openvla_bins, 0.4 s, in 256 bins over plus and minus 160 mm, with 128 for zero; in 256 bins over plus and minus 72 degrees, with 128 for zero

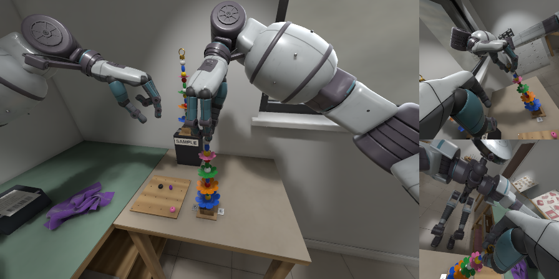R -7 -22 348, -4 89 46, -51 38 -78, 9, tips 21 41 153, 34 70 155, 9 70 155. L -185 -76 429, 28 80 53, -94 33 0, 13, tips 21 -34 153, 23 -82 155, 8 -54 93. Base. Head 10 30. Camera 1270, 0 -87 -50

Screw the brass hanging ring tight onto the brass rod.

128 128 128 128 127 128 0 130 145 122 126 121 126 127 123 125 128 128 128 128 128 128 29 128 128 128 128 128 128 128 128 128 128 128 128 128 128
